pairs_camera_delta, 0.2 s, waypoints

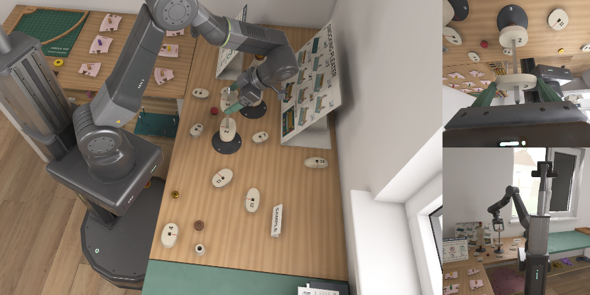R 29 -156 1110, -65 35 68, -12 83 -54, 87. Base. Camera 1096, 1 -54 -84

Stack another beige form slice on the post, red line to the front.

position x=-1 y=+28 z=+44 rotation rx=+0.0 ry=+0.2 rz=-0.1 grip=-11
